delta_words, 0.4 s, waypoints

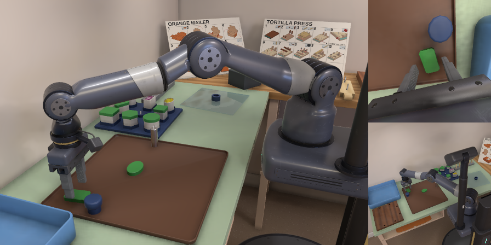R -267 495 668, 1 100 0, -18 0 -98, 54. Base. Camera 537, 0 44 90, 100 0 0

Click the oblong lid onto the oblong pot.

R down 23 tipaway 0 B500500500
